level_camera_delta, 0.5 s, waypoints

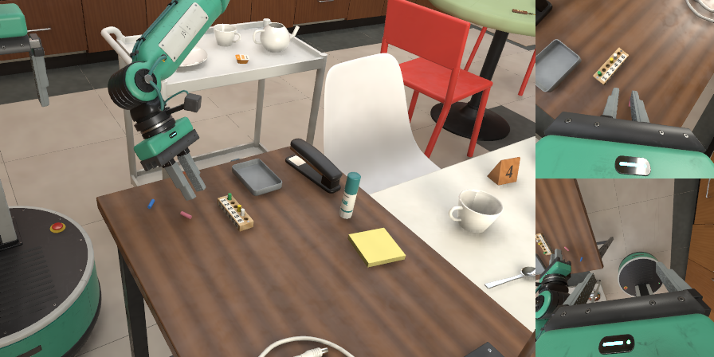R -335 328 582, 0 100 0, -85 0 -53, 110. L -90 551 716, 51 82 -27, -48 1 -88, 21. Camera 1386, 5 58 81, 100 -8 0

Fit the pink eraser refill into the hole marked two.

R500500499 L478520493480504467500
